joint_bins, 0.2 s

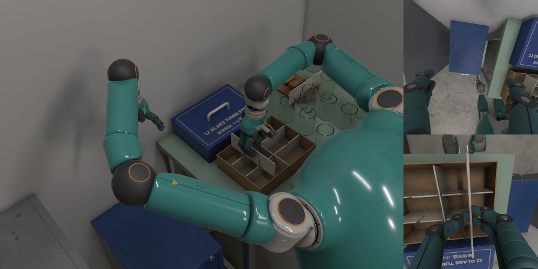R joints 103 48 -64 121 92 -92 9, 382 -31 915, 0 8 -100, 6 99 8, 0, tips 0 -8 145, 12 6 146, -12 6 146. L joints 132 72 -89 84 -67 98 -49, 540 254 1075, 0 0 -100, 0 -100 0, 126, tips 0 75 145, 12 -74 147, -12 -74 147. Torso joints 411. Base. Camera -235 689 1968, 53 -45 -72, -70 -70 -8

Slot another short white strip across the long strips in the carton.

125 127 126 128 124 130 128 0 128 128 128 128 128 128 128 128 128 128 128 128 128 128 128 128 255 128 128 128 128 128 128 128 128 128 128 128 128 128
